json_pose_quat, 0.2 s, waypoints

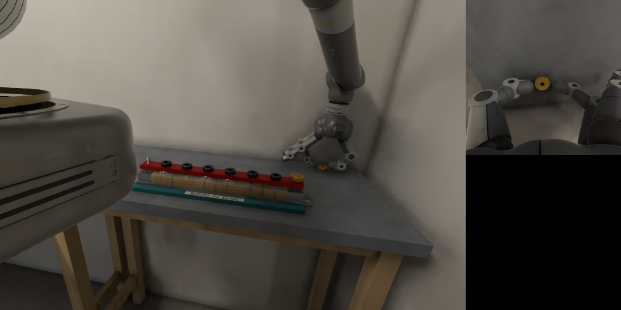R 728 -247 17, -1 3 -100, -15 99 4, 34, tips 0 -30 158, 30 125 157, 0 27 160, -30 124 157. Base. Camera 15 -262 268, 85 41 -33, 45 -89 5
{"arm": {"position": [0.728, -0.247, 0.017], "rotation": [0.003, 0.077, -0.997, -0.018], "gripper": 0.034, "thumb": [0.000, -0.030, 0.158], "index": [0.030, 0.125, 0.157], "middle": [0.000, 0.027, 0.160], "ring": [-0.030, 0.124, 0.157]}, "base": [0.000, 0.000, 0.000]}

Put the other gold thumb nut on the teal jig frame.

{"arm": {"position": [0.728, -0.247, 0.015], "rotation": [0.002, 0.077, -0.997, -0.017], "middle": [0.000, 0.028, 0.160], "ring": [-0.030, 0.123, 0.157]}}
